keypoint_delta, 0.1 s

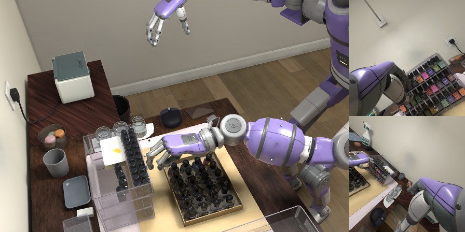R -32 532 932, 0 100 0, -87 0 -49, 96, tips 15 -12 123, 21 106 124, 4 106 125, -13 107 122. L -77 718 586, -64 74 -19, 71 67 22, 17, tips 15 -31 125, 24 -63 125, 6 -64 126, -10 -40 66. Camera 1525, -3 68 73, 100 4 0

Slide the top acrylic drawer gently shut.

R500500500 L493500497504503501497497500t500500500m500498501r500500499
